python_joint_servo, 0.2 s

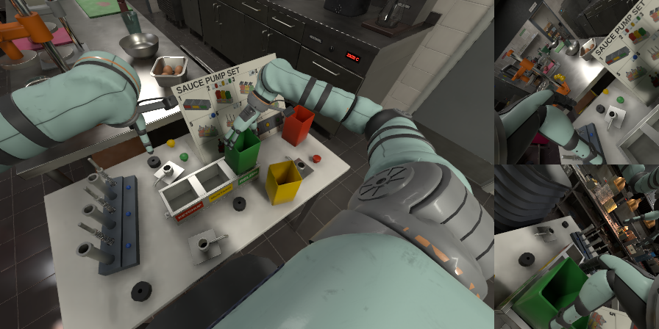R joints 29 66 -22 101 127 -91 -39, 429 -297 205, 12 -2 -99, 0 100 -2, 81, tips 13 -10 103, 17 84 105, 3 83 106. L joints 88 24 -65 97 90 -117 124, 479 -51 319, 0 0 -100, -100 0 0, 81, tips 13 10 103, 18 -89 104, 3 -90 105. Torso joints 334. Base. Head -36 51. Camera 77 -47 656, 47 -37 -80, -59 -81 3
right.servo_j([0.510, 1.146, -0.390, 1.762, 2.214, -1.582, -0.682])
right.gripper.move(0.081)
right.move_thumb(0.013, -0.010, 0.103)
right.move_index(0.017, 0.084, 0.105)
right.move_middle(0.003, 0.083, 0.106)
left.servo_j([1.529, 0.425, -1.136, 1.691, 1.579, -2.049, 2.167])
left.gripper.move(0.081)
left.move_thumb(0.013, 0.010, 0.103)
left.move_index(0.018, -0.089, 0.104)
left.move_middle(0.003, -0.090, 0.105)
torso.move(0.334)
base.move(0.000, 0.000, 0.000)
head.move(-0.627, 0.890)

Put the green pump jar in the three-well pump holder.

right.servo_j([0.508, 1.134, -0.395, 1.752, 2.203, -1.579, -0.691])
right.gripper.move(0.067)
right.move_thumb(0.011, 0.012, 0.107)
right.move_index(0.018, 0.072, 0.108)
right.move_middle(0.004, 0.073, 0.106)
